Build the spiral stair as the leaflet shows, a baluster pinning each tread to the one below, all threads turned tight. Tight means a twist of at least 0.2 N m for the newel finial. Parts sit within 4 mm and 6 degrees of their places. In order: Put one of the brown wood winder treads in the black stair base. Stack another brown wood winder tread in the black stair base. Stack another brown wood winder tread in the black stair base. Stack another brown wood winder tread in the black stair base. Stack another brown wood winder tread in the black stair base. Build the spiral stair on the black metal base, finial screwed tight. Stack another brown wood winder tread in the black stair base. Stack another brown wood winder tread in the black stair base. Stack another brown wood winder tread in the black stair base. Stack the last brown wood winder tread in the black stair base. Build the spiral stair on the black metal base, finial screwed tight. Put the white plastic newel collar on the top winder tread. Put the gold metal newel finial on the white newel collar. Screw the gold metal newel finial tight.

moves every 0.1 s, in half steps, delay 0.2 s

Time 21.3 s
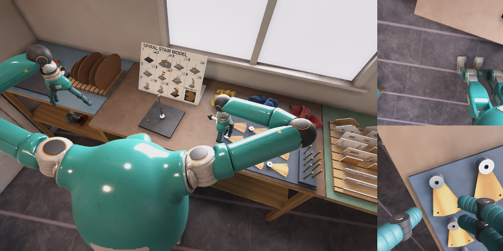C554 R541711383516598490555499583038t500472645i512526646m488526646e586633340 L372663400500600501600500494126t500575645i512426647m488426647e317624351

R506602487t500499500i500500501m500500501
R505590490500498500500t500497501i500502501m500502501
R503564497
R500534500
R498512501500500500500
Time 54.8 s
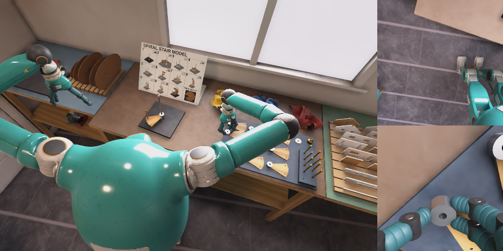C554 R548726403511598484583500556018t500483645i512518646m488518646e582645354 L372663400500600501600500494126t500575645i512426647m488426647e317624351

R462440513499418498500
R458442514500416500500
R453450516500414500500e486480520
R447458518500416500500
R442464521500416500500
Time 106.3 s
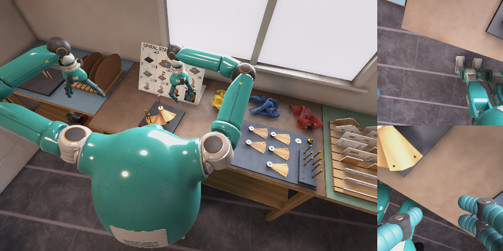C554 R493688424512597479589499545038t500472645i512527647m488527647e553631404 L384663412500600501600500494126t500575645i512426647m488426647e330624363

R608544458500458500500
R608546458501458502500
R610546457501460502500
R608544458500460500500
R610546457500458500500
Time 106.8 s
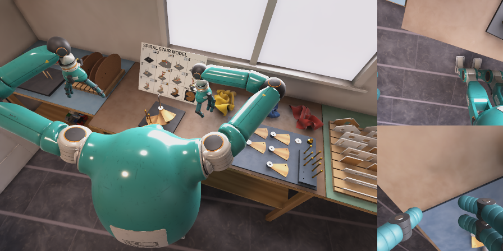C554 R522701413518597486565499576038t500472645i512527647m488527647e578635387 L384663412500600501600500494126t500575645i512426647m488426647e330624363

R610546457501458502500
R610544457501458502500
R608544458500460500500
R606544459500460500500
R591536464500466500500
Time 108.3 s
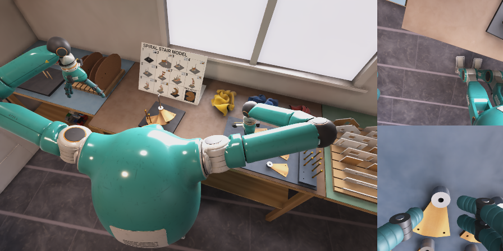C554 R577728393519598499505500600035t500474645i512525646m488525647e600631340 L384663412500600501600500494126t500575645i512426647m488426647e330624363

R500512500t500499500i500500501m500501500
Rt500498501i500501501
hold
hold
hold
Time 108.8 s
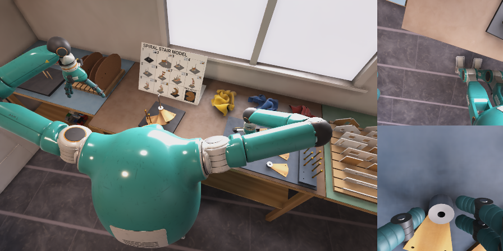C554 R578737393519598499505500600033t500475645i512525647m488524647e600635343 L384663412500600501600500494126t500575645i512426647m488426647e330624363

R500502500t500505500i500495500m500495500
hold
R500502500t500505500i500494500m500495500
R500502500t500505500i500494500m500495500
R500502500t500505500i500495500m500495500
Rt500503499i500497499m500498499
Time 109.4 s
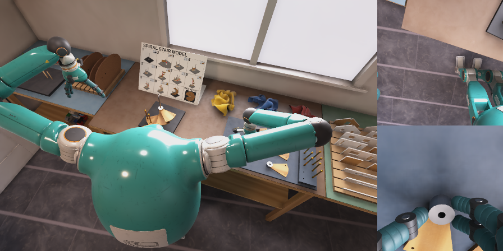C554 R579738393519598499505500600023t500480646i512519647m488519646e600635343 L384663412500600501600500494126t500575645i512426647m488426647e330624363

Rt500509496i500493497m500494498
Rt500515493i500488495m500489496
Rt500517493i500487495m500488496
R500492500i500486495m500487495
R500482500
R500468500
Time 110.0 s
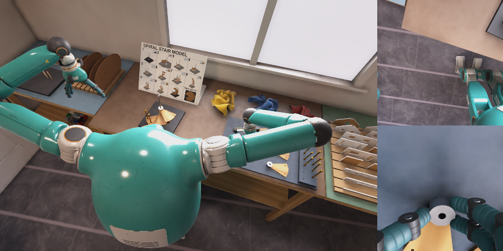C554 R579738393519598499505500600018t500482645i512518647m488517646e600636343 L384663412500600501600500494126t500575645i512426647m488426647e330624363

R496458500
R479448506
R457440517
R427440526500498500500e494496534 Le499500498
R402442534501496502500
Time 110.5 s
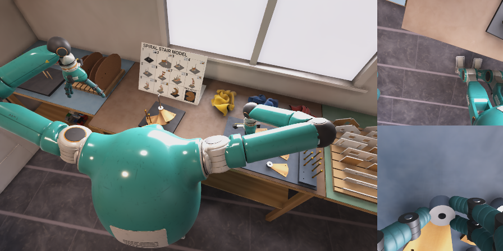C554 R576727393519598499505500600018t500482645i512517647m488517646e600632340 L384663412500600501600500494126t500575645i512426647m488426647e330624363

R391442540500496500500
R389444539
R389442539500496500500
R389442541e453502606
R389442541500496500500e443494606
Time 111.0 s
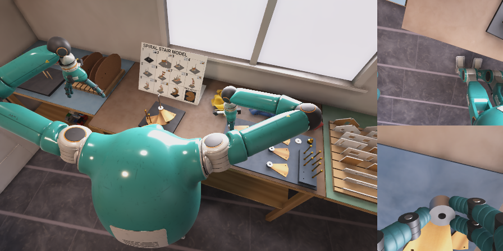C554 R552713402519598500502500600018t500482645i512517647m488517646e596634357 L384663412500600501600500494126t500575645i512426647m488426647e330624363

R389442539e432490602
R389442539499496503500e425488594
R390444538e418484586
R390444538500496500500
R390442538
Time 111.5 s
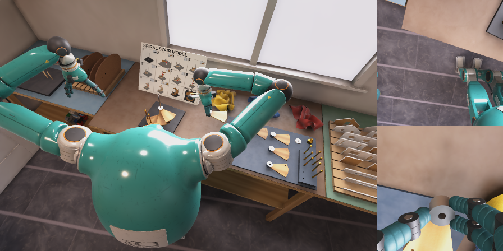C554 R519696414519598500498500600018t500482645i512517647m488517646e580632385 L384663412500600501600500494126t500575645i512426647m488426647e330624363

R390444537501496502500
R389444539501496502500e395466550
R387450540500496500500e387450535
R385462541500496500500e384460528
R381468542503496501500e380478523
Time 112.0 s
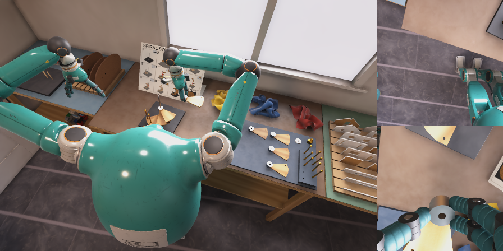C554 R489681425519598501495500600018t500482645i512517647m488517646e553625403 L384663412500600501600500494126t500575645i512426647m488426647e330624363

R387480540501496502500e382494518
R402480536
R427486526503498501500
R460494513
R489498504
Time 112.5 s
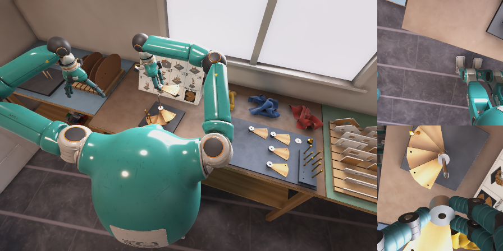C554 R460673435519598501492500600018t500482645i512517647m488517646e521619408 L384663412500600501600500494126t500575645i512426647m488426647e330624363

hold
hold
hold
hold
R503520501
R507544502502500499500
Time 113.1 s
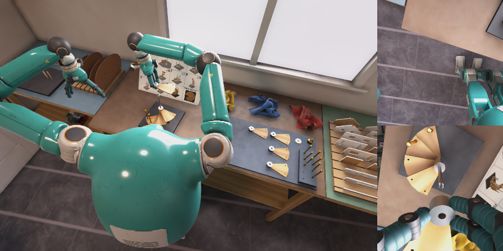C554 R457673436519598503492499600018t500482645i512517647m488517646e516620408 L384663412500600501600500494126t500575645i512426647m488426647e330624363

R507558502
R504556500503500501500
R502546499
R501534502
R500520500
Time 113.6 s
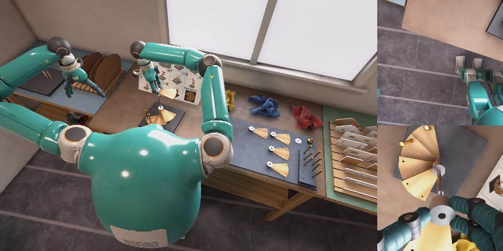C554 R458684436519598504492498600018t500482645i512517647m488517646e518625410 L384663412500600501600500494126t500575645i512426647m488426647e330624363

hold
hold
hold
hold
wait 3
R500516500500500494500t500514495m500488496
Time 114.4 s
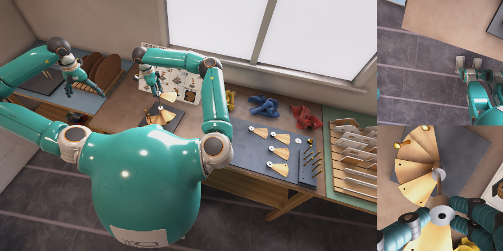C554 R458688436519598504492497600018t500482645i512517647m488517646e519628411 L384663412500600501600500494126t500575645i512426647m488426647e330624363

R500536500500500489500t500513495i500488496m500489496
R500556500501500487500m500490496e475520503
R500568500502500489500t500512496i500489496m500490497e475526503
R500570500m500491497
R502568499t500511496i500490497
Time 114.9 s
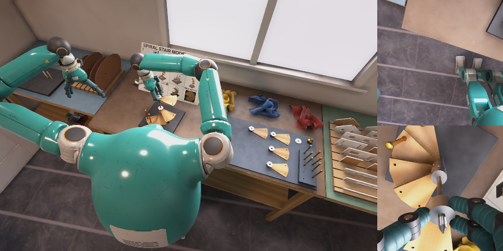C554 R458697436526596505491497600018t500482645i512517646m488517646e515631411 L384663412500600501600500494126t500575645i512426647m488426647e330624363

R503558501
R503542501i500491497m500492497
R502522499t500511496
R502508499
hold
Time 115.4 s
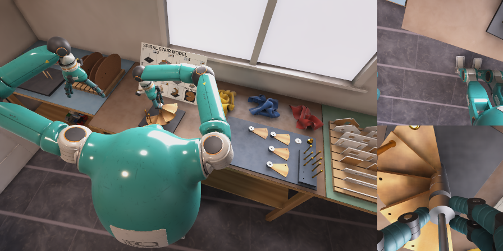C554 R458712436527596505491497600019t500482645i512517646m488517646e513639412 L384663412500600501600500494126t500575645i512426647m488426647e330624363

hold
R500504500
R498508501499502498500
Rt500510496
hold
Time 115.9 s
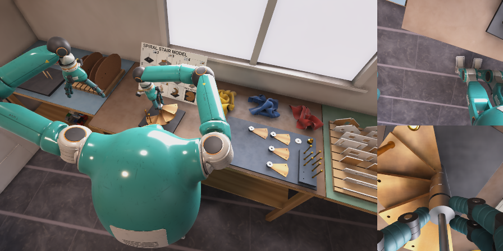C554 R458713436527596505492497600019t500482645i512517646m488517646e512640412 L384663412500600501600500494126t500575645i512426647m488426647e330624363

hold
R500500500t500505499i500496499m500496499
R500502500t500501500i500500501m500500501
Rt500499500i500502500m500502500
Rt500498500i500503500m500503500
Rt500496499i500503499m500504499
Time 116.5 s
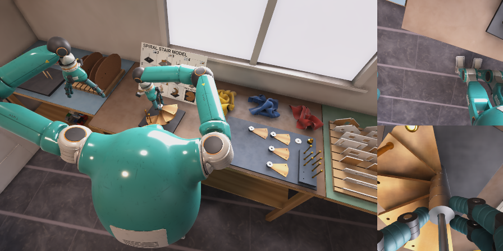C554 R458713436528596505492498600020t500481646i512518647m488518647e512641412 L384663412500600501600500494126t500575645i512426647m488426647e330624363

Rt500492500i500507500m500507500
hold
Rt500496500i500505500m500505500
Rt500502500i500499500m500499500
R498490501t500505499i500496499m500496499
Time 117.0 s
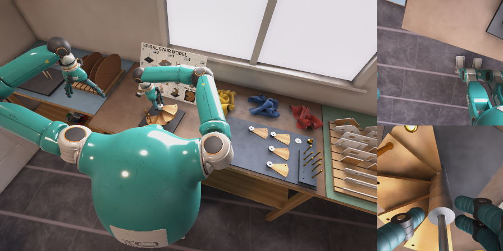C554 R458714436528596504492498600034t500473646i512525647m488524647e512641412 L384663412500600501600500494126t500575645i512426647m488426647e330624363

R497478499t500502500i500498500m500498500
R497464499
R496452500
R496428500e500456494
R499406498e503442490
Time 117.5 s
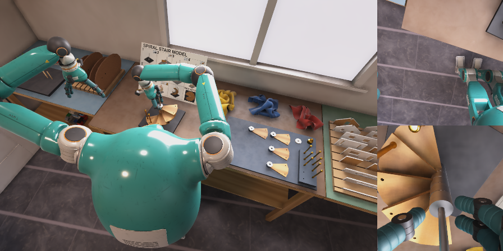C554 R458709436528596505492497600032t500475645i512524647m488524646e512639412 L384663412500600501600500494126t500575645i512426647m488426647e330624363

R503396497
R507398495500498500500
R528426489499494503500
R552462480499490503500
R584490467499486503500
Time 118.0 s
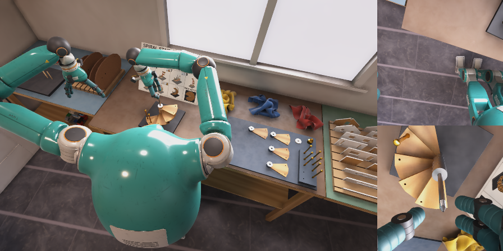C554 R458685436528596505492497600032t500475645i512524647m488524647e513625409 L384663412500600501600500494126t500575645i512426647m488426647e330624363

R607504456499482503500e625490486
R620514451498480505500e637496472
R624518450498478505500
R624520450497478503500
R626522449497478503500
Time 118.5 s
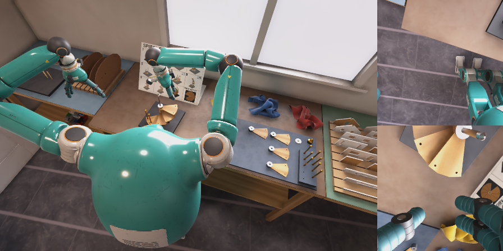C554 R481681426523597508478497597032t500475645i512524647m488524647e541621406 L384663412500600501600500494126t500575645i512426647m488426647e330624363

R622520450497478503500
R622520450497478503500
R624520450495478504500e614506380
R624520450494478502500e603498363
R622520450496478501500
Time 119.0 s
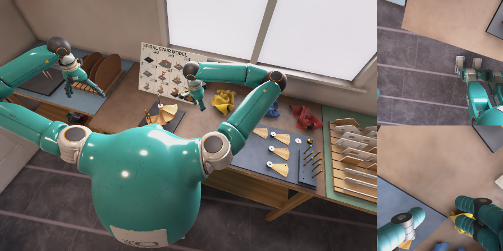C554 R514687413516598511458497591032t500475645i512524647m488524647e576625386 L384663412500600501600500494126t500575645i512426647m488426647e330624363

R624520450497478503500
R624518450495478504500
R624518450494478502500
R623518448496478501500
R624518450496478501500
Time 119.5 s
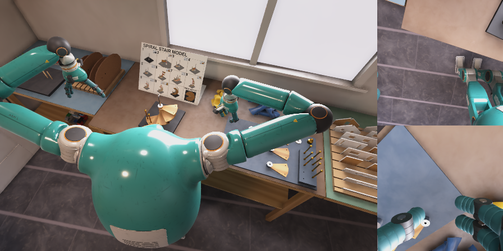C554 R547692399510599510440498580032t500475645i512524647m488524647e597624344 L384663412500600501600500494126t500575645i512426647m488426647e330624363

R622518450496478501500e478486388
R624520450494476502500e475492409
R624518450494476502500e476494428
R623520448494476502500e480494448
R622516448496478501500e485496463
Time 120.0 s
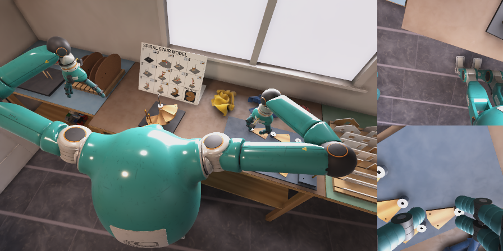C554 R580697385505600508425498566032t500475645i512524647m488524647e594620310 L384663412500600501600500494126t500575645i512426647m488426647e330624363

R622520448496478500500e493502481
R622520448494476500500e500506494
R620518451496476500500
R620518451496476500500
R617520452494478500500
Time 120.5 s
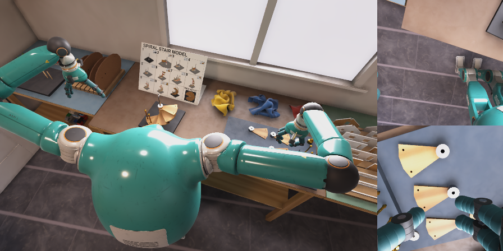C554 R610702373501600505414499551032t500475645i512524647m488524647e590620301 L384663412500600501600500494126t500575645i512426647m488426647e330624363

R603522460496480500500
R578524470497484499500
R547516482
R517506493499496498500
hold
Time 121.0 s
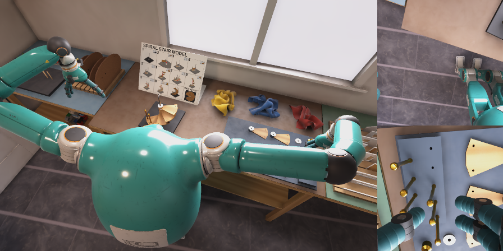C554 R642708359499600501405499532032t500475645i512524647m488524647e594623309 L384663412500600501600500494126t500575645i512426647m488426647e330624363

hold
hold
hold
R505524502t500505500i500495500m500495500
R508546505498502501500
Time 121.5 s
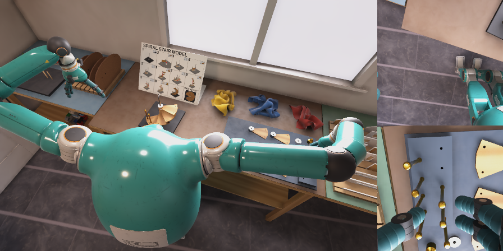C554 R644709359500600500405500530032t500475645i512524647m488524647e595623310 L384663412500600501600500494126t500575645i512426647m488426647e330624363

R507552506t500505500i500495500m500495500
R503544503t500504499i500497499m500497499
R500526500t500501500i500499500m500499500
hold
hold
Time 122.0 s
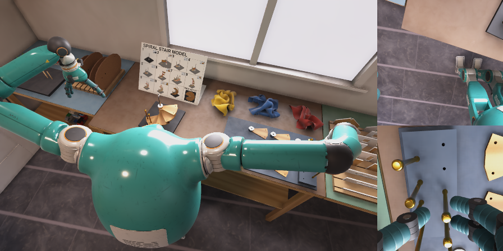C554 R646720359499600499405500531020t500481645i512518646m488518646e597625316 L384663412500600501600500494126t500575645i512426647m488426647e330624363

hold
Rt500508500i500494501m500494501
Ri500493500m500494500
Rt500509500i500493500m500493500
Rt500507499i500491498m500492498
Rm500493498
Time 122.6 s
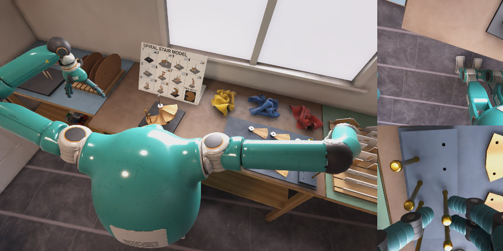C554 R646720359500600500405500531012t500486645i512515647m488515647e597625316 L384663412500600501600500494126t500575645i512426647m488426647e330624363

Rm500495499
hold
hold
hold
R500492500
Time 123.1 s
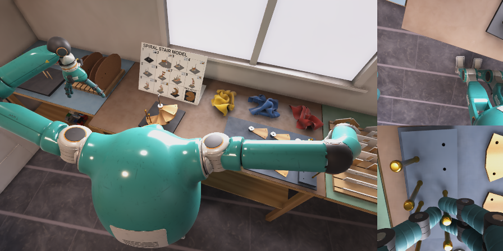C554 R645720359500600500405500531000t500493645i512506645m488506646e597625316 L384663412500600501600500494126t500575645i512426647m488426647e330624363

R500484500
R499476498
R499470498
R499460498
R500448500e493498477
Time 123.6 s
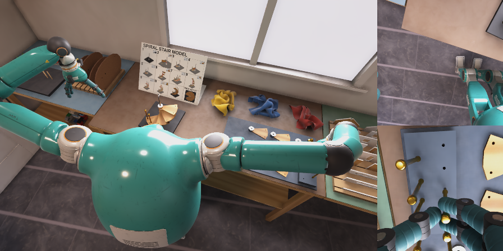C554 R645716359500600500405500531000t500493645i512506645m488506646e596624314 L384663412500600501600500494126t500575645i512426647m488426647e330624363

R500426500
R497408499
R495404498
R488412502
R468440510
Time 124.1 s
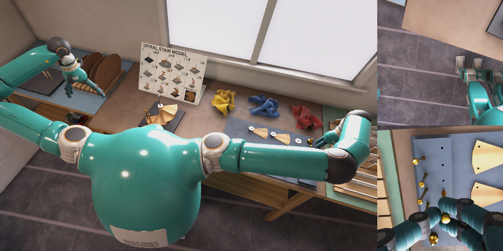C554 R645697359500600500405500531000t500493645i512506645m488506646e594623308 L384663412500600501600500494126t500575645i512426647m488426647e330624363

R440472517
R411492526
R389498535e487498471
R380502538e489500476
R377504537e493498488
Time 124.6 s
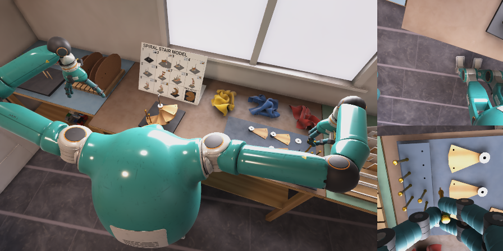C554 R630686364500600499405500531000t500493645i512506645m488506646e590620302 L384663412500600501600500494126t500575645i512426647m488426647e330624363

R375504538e497498499
R377502537e504498509
R378504539501500502500e511500522
R378502539e518502534
R376504540e521504550
